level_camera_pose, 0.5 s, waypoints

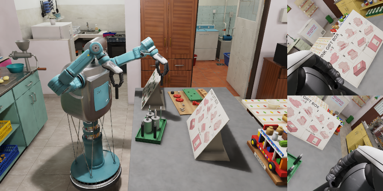R -151 464 1182, 0 100 0, 91 0 -42, 10, tips 15 32 124, 23 57 125, 6 56 125. L 119 495 1461, 3 100 -1, -91 3 41, 9, tips 15 -36 125, 24 -59 126, 7 -59 126. Base. Camera 854, 0 41 91, 100 1 0
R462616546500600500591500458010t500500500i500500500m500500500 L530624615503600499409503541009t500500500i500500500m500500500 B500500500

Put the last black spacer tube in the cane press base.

R462616545500600500591500458000t500506498i499497499m500497499 L529655601504600500403504524000t501489497i499505498m500506498
